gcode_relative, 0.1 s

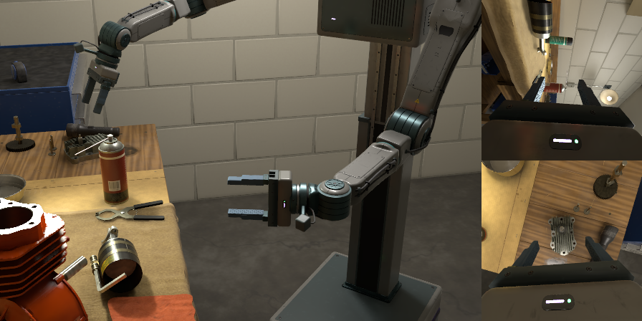R 513 -673 151, 38 -19 -91, -43 -90 1, 94. L 726 -29 126, 49 -87 0, 0 0 100, 66. Camera 1632 598 709, -76 -51 -41, -56 83 -1

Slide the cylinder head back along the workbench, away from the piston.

T1 G91 G1 X0.1 Y0.0 Z0.4
